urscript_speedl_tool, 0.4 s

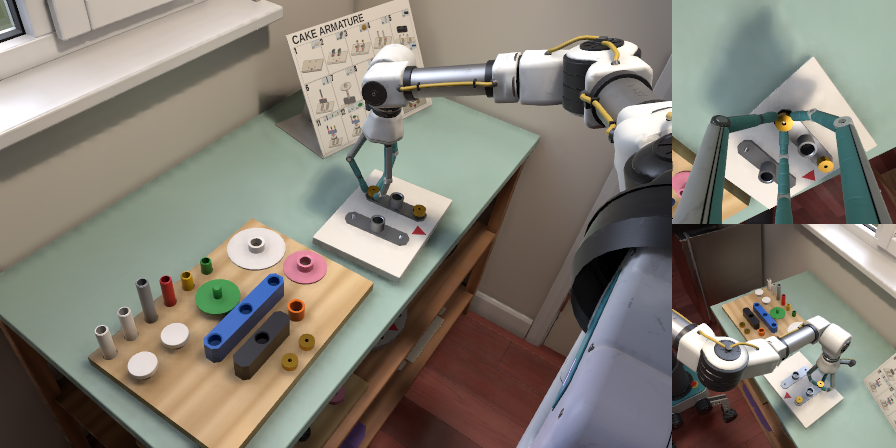R 136 783 948, -1 100 0, 98 1 -21, 22, tips 0 -17 199, 15 9 199, -16 9 199. Base. Camera 830, 5 69 73, 100 -7 0

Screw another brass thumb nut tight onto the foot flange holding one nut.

speedl(in_tool([0.000, 0.000, -0.007, -0.01, 0.00, -0.41]), a=5)
rq_move(218)
set_thumb([0.000, -0.038, 0.012])
set_index([0.048, 0.030, 0.018])
set_middle([-0.044, 0.027, 0.016])
set_base([0.000, 0.000, 0.000])
